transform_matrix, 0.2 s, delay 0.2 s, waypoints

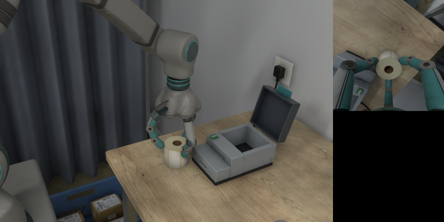R 518 162 62, 0 0 -100, 0 100 0, 69, tips 0 -43 179, 39 22 179, -39 23 179. Camera 105 -579 668, 39 77 -51, 89 -45 0
matrix: -1.000 0.003 0.000 0.518 0.003 1.000 -0.004 0.162 0.000 -0.004 -1.000 0.062; gripper: 0.069; thumb: 0.000 -0.043 0.179; index: 0.039 0.022 0.179; middle: -0.039 0.023 0.179

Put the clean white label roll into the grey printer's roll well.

matrix: -1.000 -0.012 0.000 0.518 -0.012 1.000 -0.002 0.162 0.000 -0.002 -1.000 0.068; gripper: 0.050; thumb: 0.000 -0.016 0.168; index: 0.007 0.004 0.163; middle: -0.006 0.003 0.163
